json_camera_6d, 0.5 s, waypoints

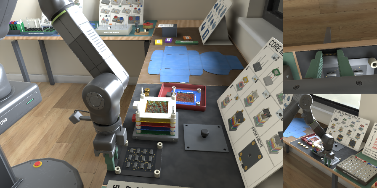R -82 192 642, 4 86 50, 14 -50 85, 27. Base. Camera 1241, -4 -86 -50
{"arm": {"position": [-0.082, 0.192, 0.642], "rotation": [-0.989, -0.038, 0.142, 0.142, -0.503, 0.852], "gripper": 0.027}, "base": [0.000, 0.000, 0.000]}

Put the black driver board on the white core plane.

{"arm": {"position": [-0.081, 0.083, 0.592], "rotation": [-0.989, -0.037, 0.143, 0.142, -0.504, 0.852], "gripper": 0.000}, "base": [0.000, 0.000, 0.000]}
